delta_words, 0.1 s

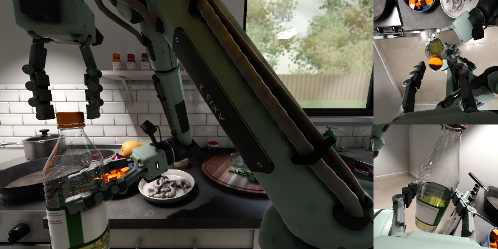R -194 150 241, -79 17 -59, -60 0 80, 79. L -194 5 240, 0 100 0, 99 0 16, 58. Camera 291, 0 14 99, 100 0 0

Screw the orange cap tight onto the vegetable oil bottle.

R right 1 up 1 near 1 cw 1 close 9 L up 8 near 2 tipaway 0
